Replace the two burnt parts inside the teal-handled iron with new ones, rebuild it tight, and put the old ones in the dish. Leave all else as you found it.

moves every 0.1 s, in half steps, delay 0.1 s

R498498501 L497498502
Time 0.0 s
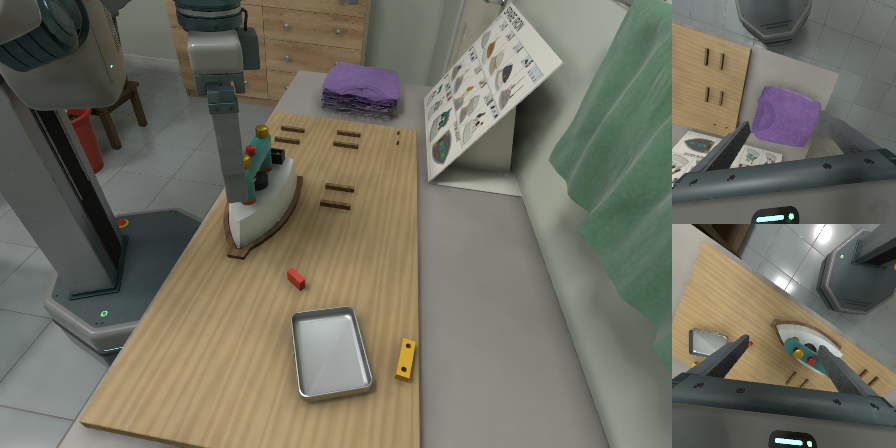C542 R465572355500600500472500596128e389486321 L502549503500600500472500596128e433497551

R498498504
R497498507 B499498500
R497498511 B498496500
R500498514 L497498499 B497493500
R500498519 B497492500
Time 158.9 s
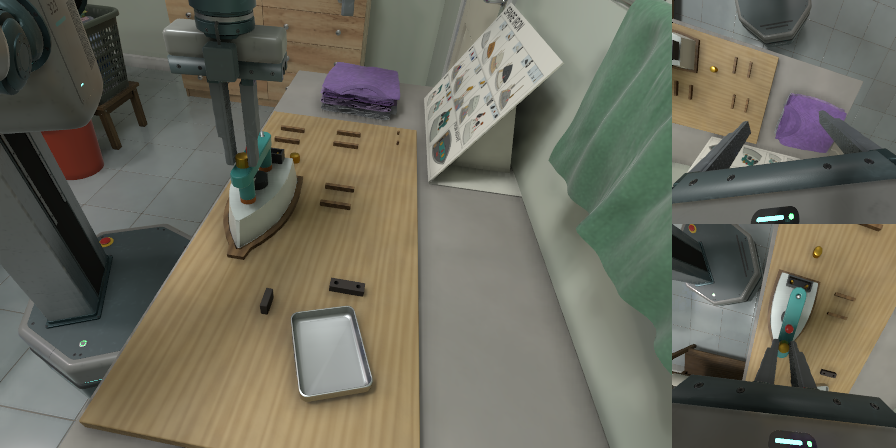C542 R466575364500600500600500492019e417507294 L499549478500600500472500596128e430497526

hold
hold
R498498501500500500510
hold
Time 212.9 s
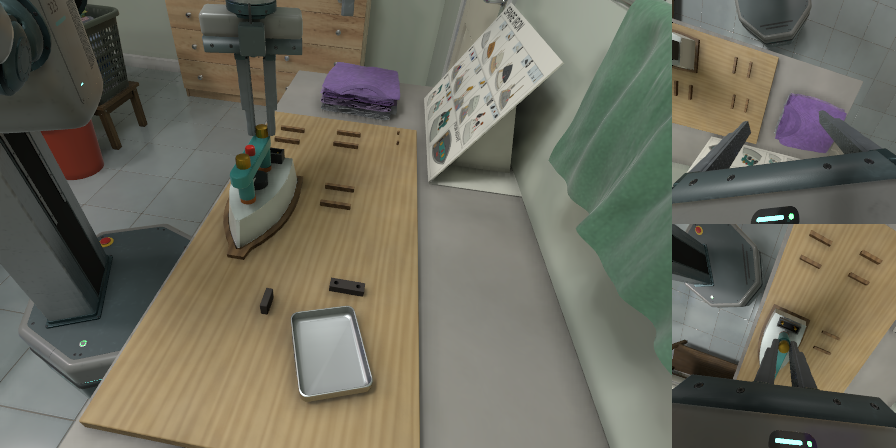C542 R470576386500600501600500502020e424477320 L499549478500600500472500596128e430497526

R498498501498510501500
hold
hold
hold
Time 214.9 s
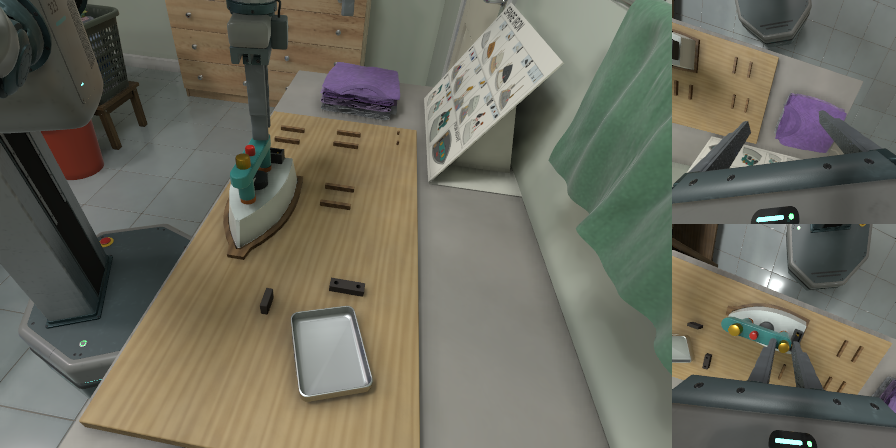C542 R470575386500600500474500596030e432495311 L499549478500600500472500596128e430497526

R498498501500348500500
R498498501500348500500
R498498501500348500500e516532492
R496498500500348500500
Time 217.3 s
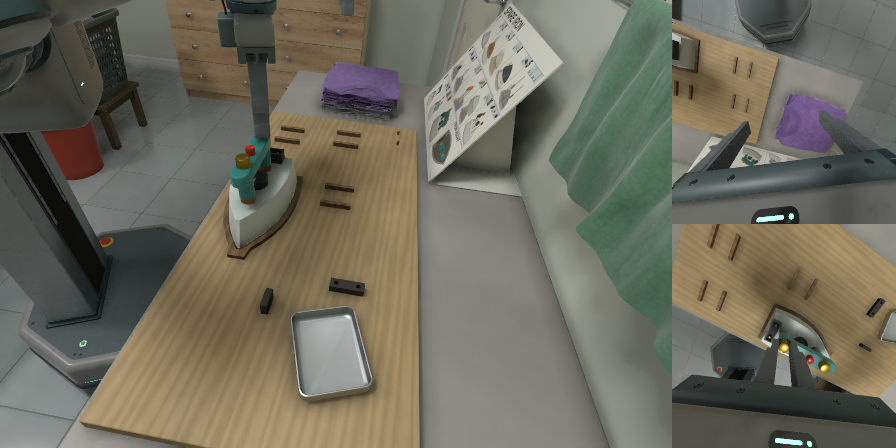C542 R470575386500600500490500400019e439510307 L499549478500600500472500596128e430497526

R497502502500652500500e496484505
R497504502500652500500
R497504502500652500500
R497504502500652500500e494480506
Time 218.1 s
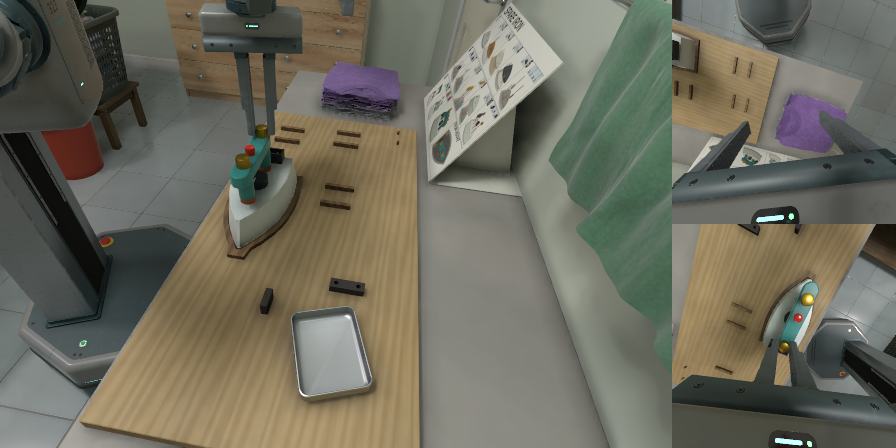C542 R470575386500600500400500507019e436502308 L499549478500600500472500596128e430497526

R497504502500654500500
R498504501500654500500e492472510
R498504501500652500500
R498504501500652500500
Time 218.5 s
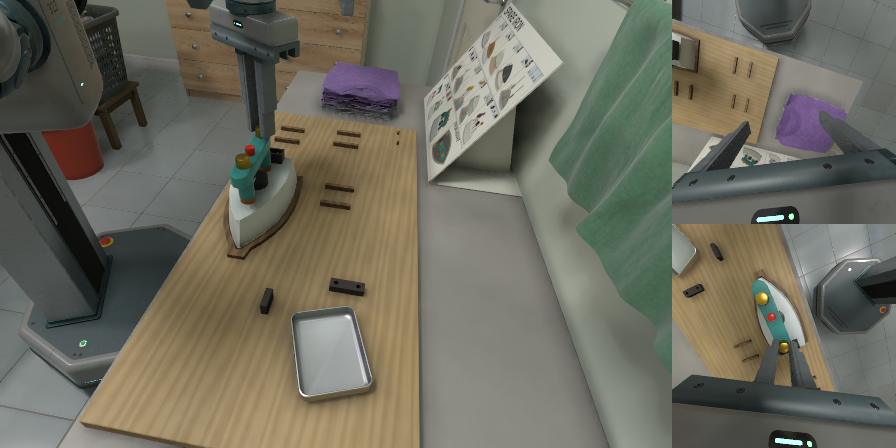C542 R470575386500600500446500584019e434498310 L499549478500600500472500596128e430497526

R498504501500652500500e491468515
R498504501500652500500
R498504501500652500500
R498504501500652500500e486460523
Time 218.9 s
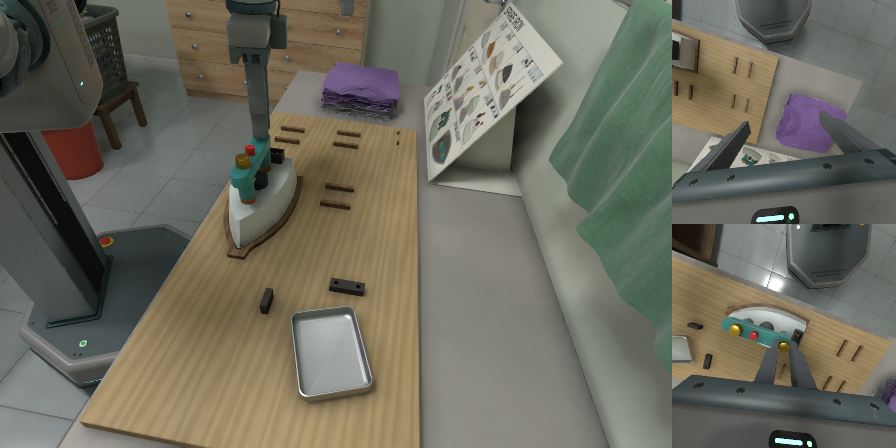C542 R470575386500600500515500599019e431492312 L499549478500600500472500596128e430497526

R498504501500654500500
R498504501500654500500
R498504501500654500500e483450534
R498504501500654500500
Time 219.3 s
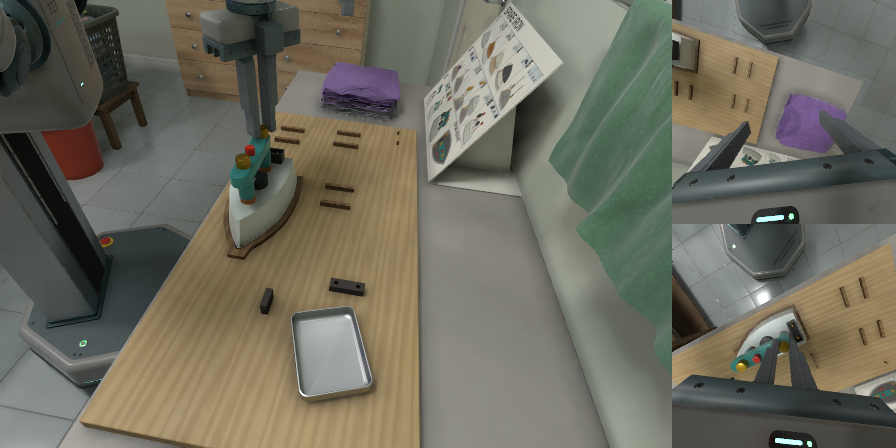C542 R470576386500600500582500557020e428485316 L499549478500600500472500596128e430497526

R498502501500638500500
R498502501500596500500
R498500501
hold
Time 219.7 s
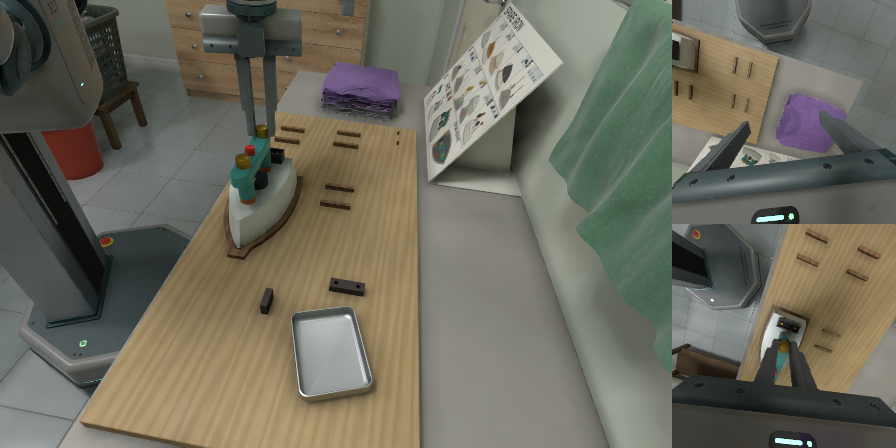C542 R470576386500600500600500501020e425478320 L499549478500600500472500596128e430497526

hold
hold
R498500501499502498510
hold
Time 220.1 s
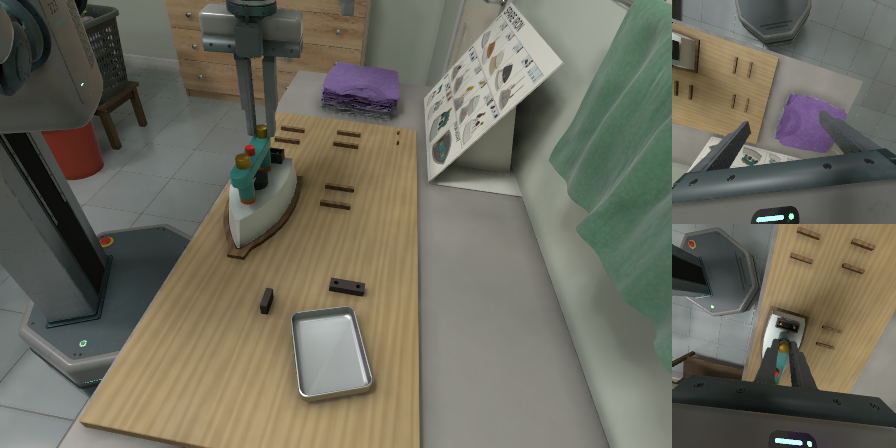C542 R470576386500600501600500498029e425478320 L499549478500600500472500596128e430497526

hold
hold
R496496500e507506500
R496476500e501502497
R497454499e491496496
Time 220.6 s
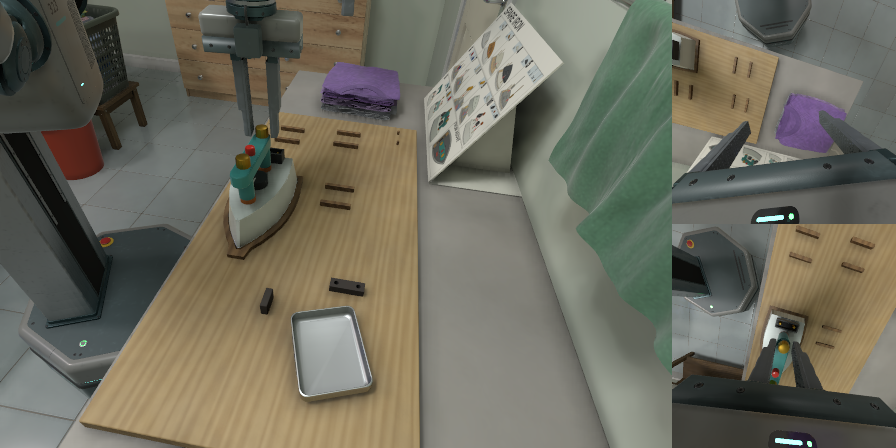C542 R470576386500600500600500497029e425478320 L499549478500600500472500596128e430497526

R512438481
R529436459500502500532
R546460429500506500500
R561492408500508500500
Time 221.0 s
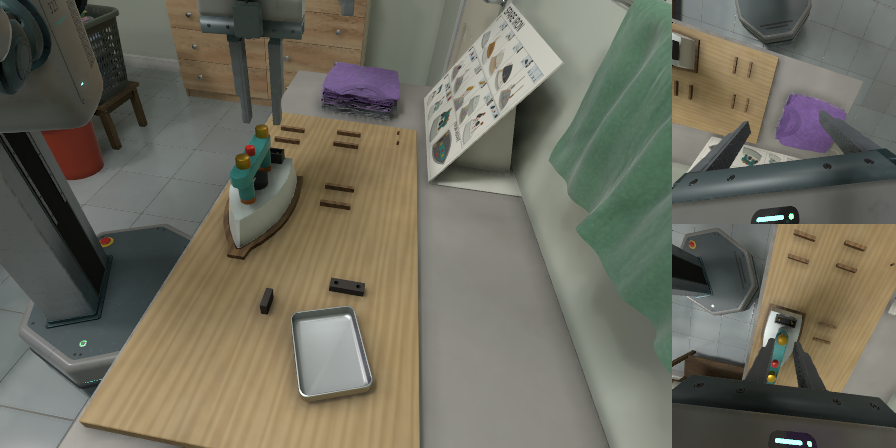C542 R472568382500600500600500497061e421478316 L499549479500600500472500596128e430497526

R569522396498508501500
R572540392498508501500
R570552393497508499500e518562461
R567560395497508499500
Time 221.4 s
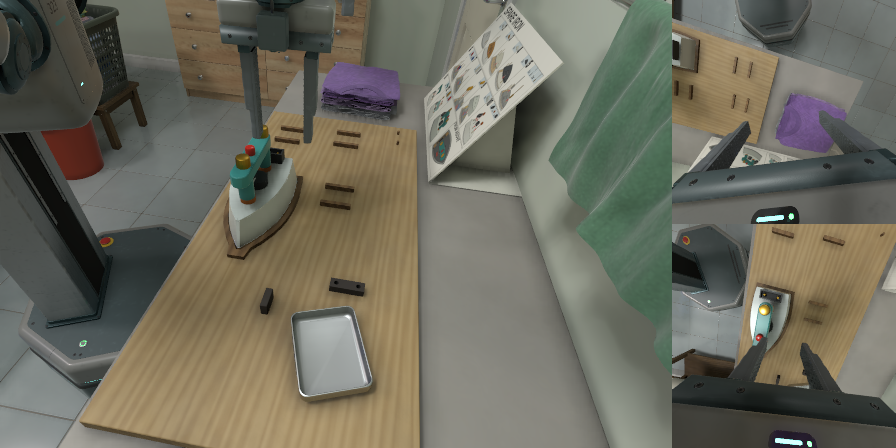C542 R483570367499600501600501493061e422486309 L499549478500600500472500596128e430497526

R565566396499508498500
R566570398499508498500
R565574401499506498500
R563578404499506498500
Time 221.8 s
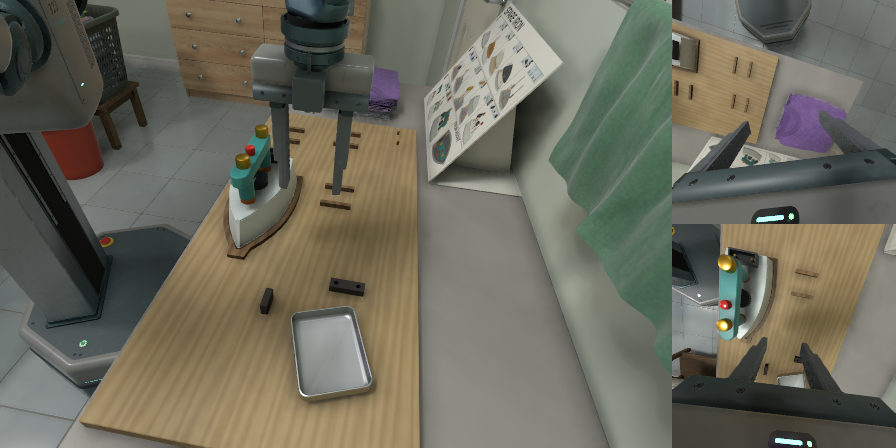C542 R494581350499600501599501488061e425496304 L499549478500600500472500596128e430497526

R557580410497506499500
R552582421497506499500
R539572441
R525558461
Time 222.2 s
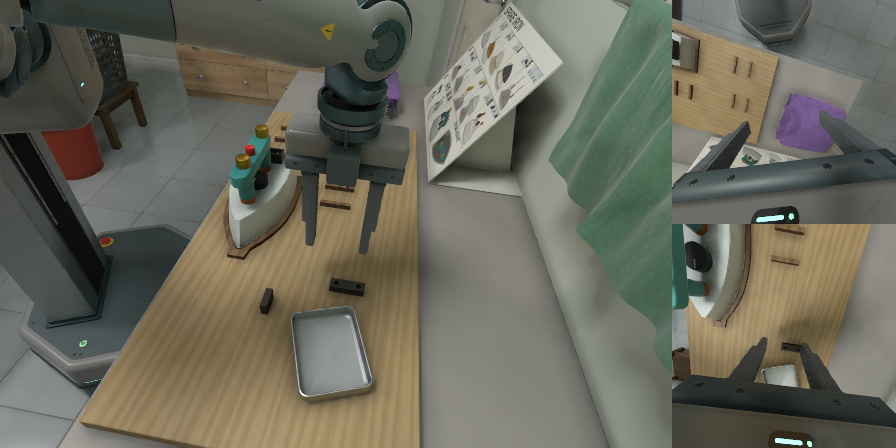C542 R504594336499600500599501485061e429504303 L499549478500600500472500596128e430497526

R512538481
hold
hold
R498498501501502497500
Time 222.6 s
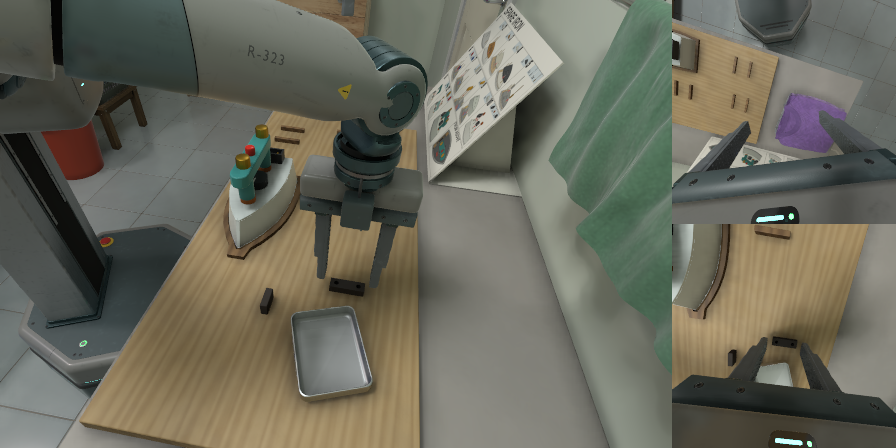C542 R506600332499600500599501485061e431506302 L499549478500600500472500596128e430497526

hold
hold
R497496499500500500500
hold
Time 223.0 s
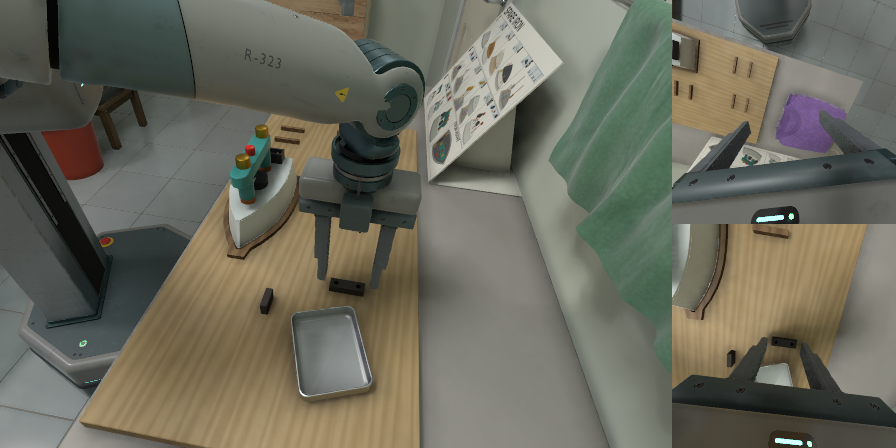C542 R506600332500600500599500484061e430507302 L499549478500600500472500596128e430497526

hold
hold
R498510501
R498522501
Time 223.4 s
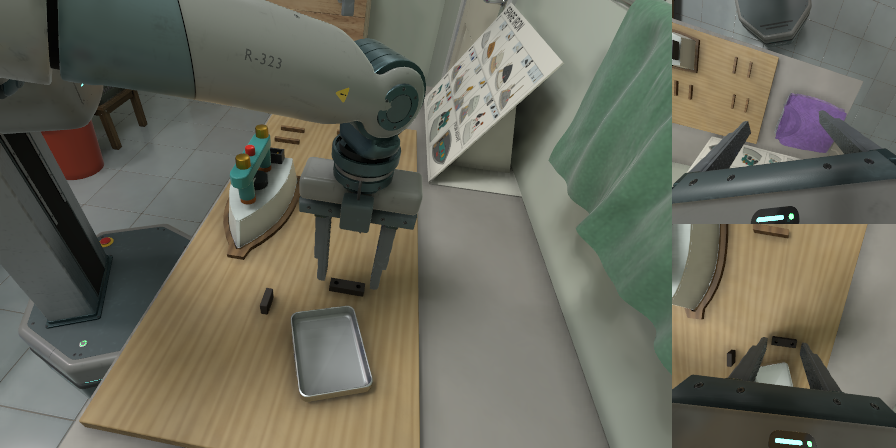C542 R506601332500600500599500484061e430507302 L499549478500600500472500596128e430497526

R498528501
R497526502
R497516502
hold
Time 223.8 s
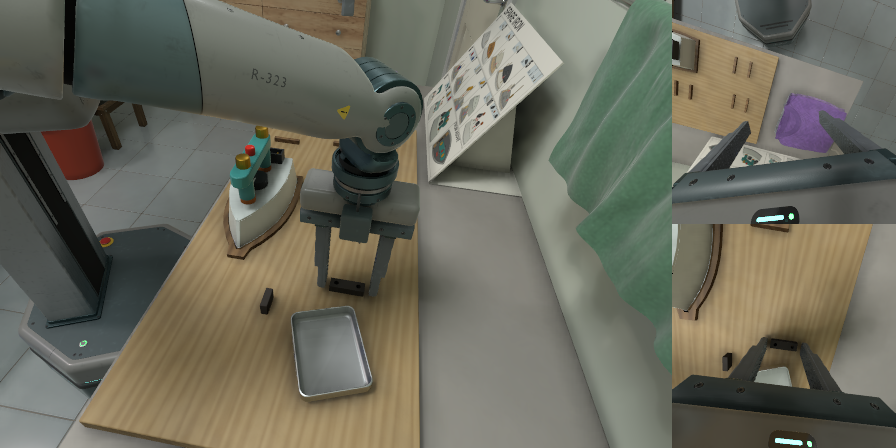C542 R506605332500600500599500484061e432508302 L499549478500600500472500596128e430497526

hold
R498498501500500500460
R498498501500500500460
R498498501500500500460
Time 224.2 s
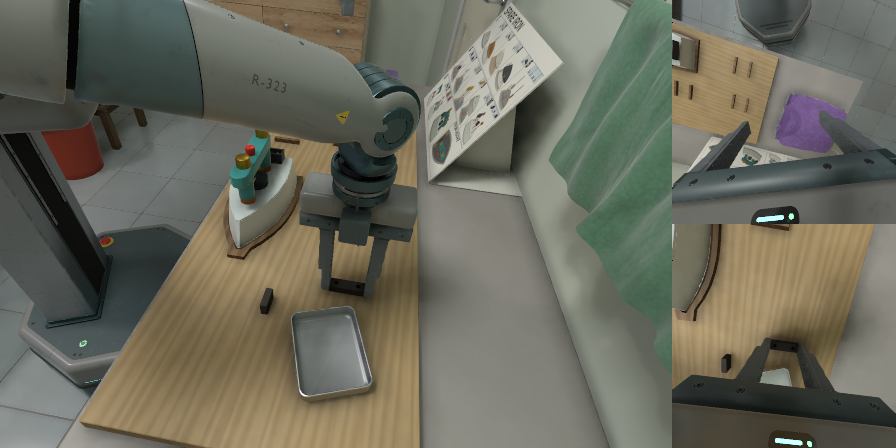C542 R506606332500600500599500484049e432508302 L499549478500600500472500596128e430497526

R498498501499500498490
R497498502499500498490
R496498500500500500490
R496498500500500500500
hold
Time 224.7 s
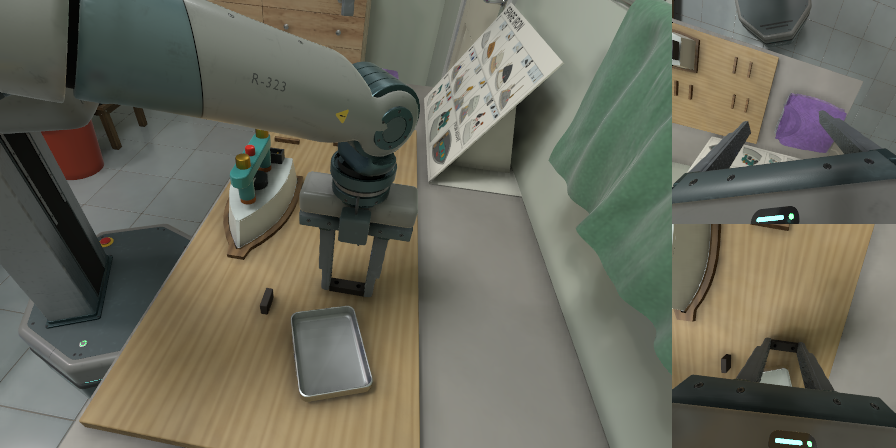C542 R506605332500600500599500484049e432508302 L499549478500600500472500596128e430497526

R498498501
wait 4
R498474501
R496450498500494500500
R491432485500464500500
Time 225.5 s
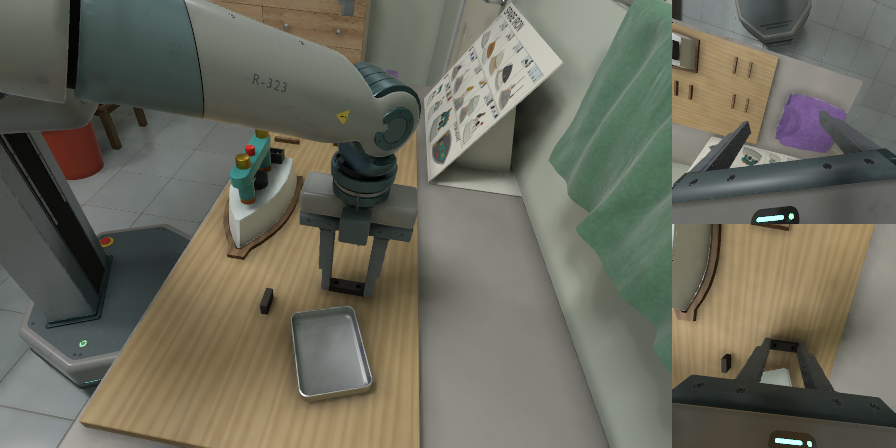C542 R506604332500600500599500484049e431507302 L499549478500600500472500596128e430497526

R483432468500430500500
R476448454500398500500
R472468444500380500500
R472484440498372501500
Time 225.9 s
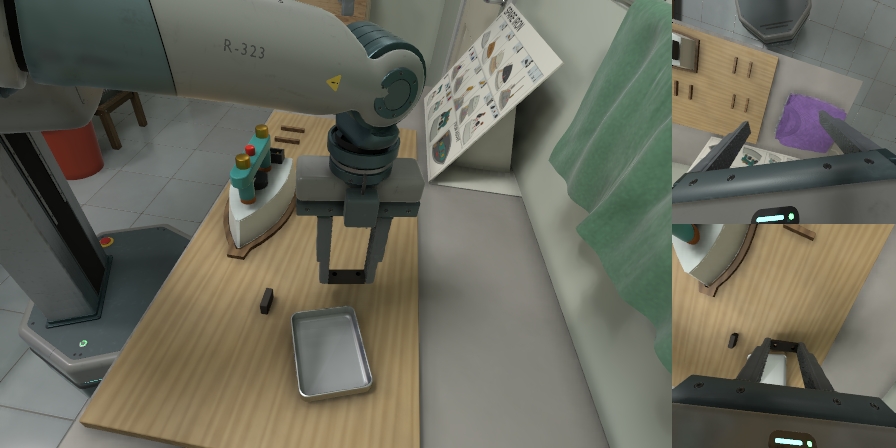C542 R504595328500600500598500521049e425510297 L499549478500600500472500596128e430497526

R471494438498368501500
R471500438498366501500
R469504439498366501500
R470510441498366501500
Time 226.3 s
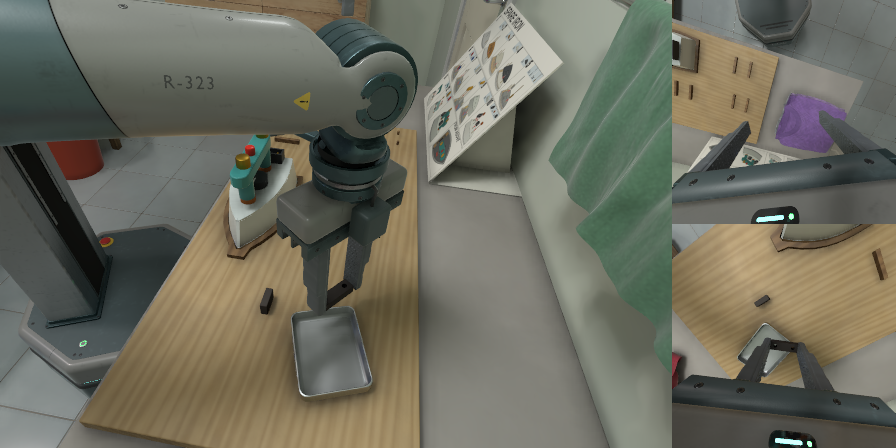C542 R500594318500600500560500580049e418520290 L499549478500600500472500596128e430497526

R471514442499372498500
R477518451500394500500
R482518464500420500500
R487512480498452501500
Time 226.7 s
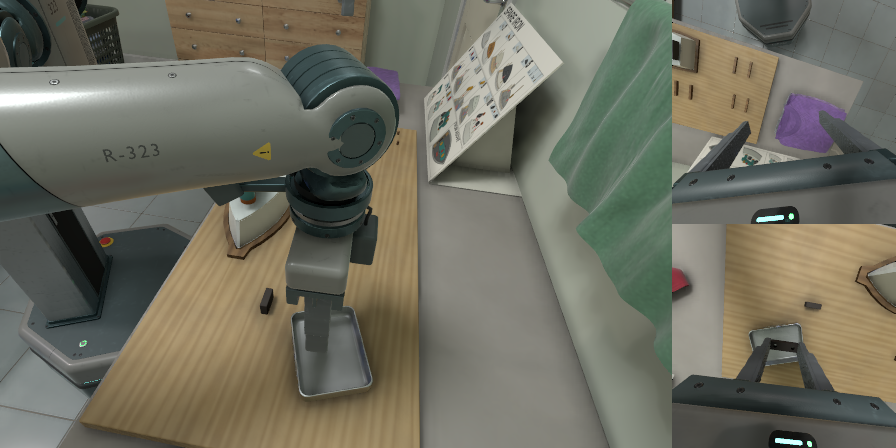C542 R496597309500600501499499600049e414531285 L499549478500600500472500596128e430497526

hold
hold
hold
hold
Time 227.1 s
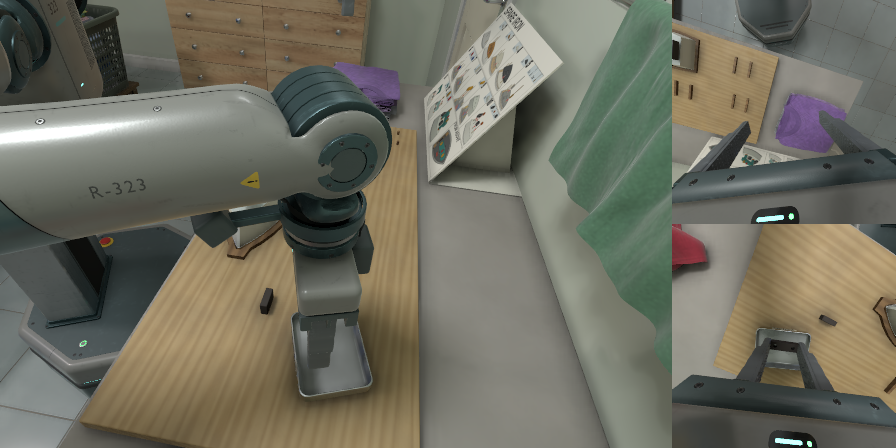C542 R495598307500600500483500599049e413532285 L499549478500600500472500596128e430497526

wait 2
R500512500500496500500
R502528499499494498500
R502538499
R500536500
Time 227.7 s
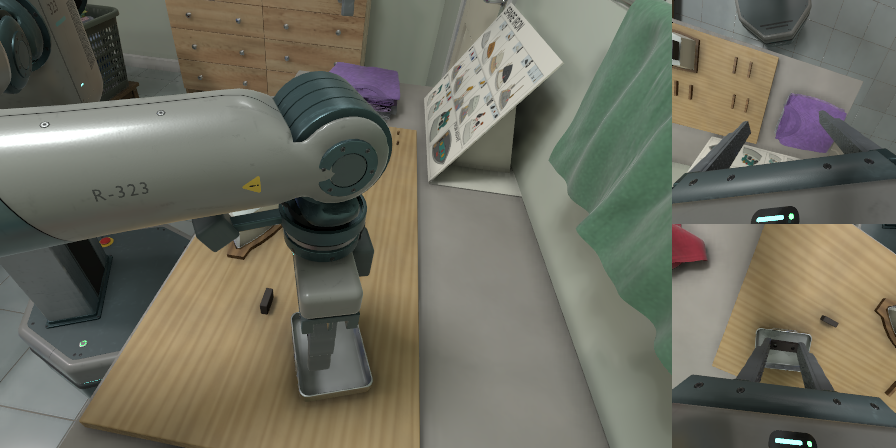C542 R496601307500600500482500598049e414533285 L499549478500600500472500596128e430497526

hold
R497510502
hold
hold
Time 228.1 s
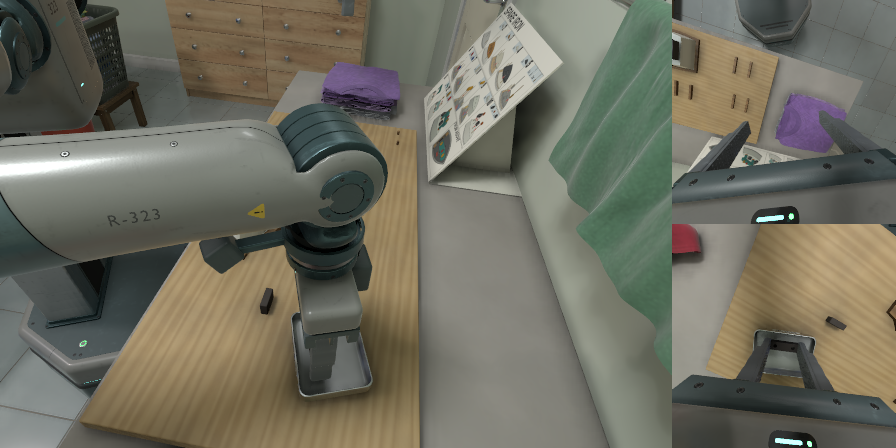C542 R496604307500600500481500598049e414534284 L499549478500600500472500596128e430497526

hold
R496500500500500500511
hold
hold
hold
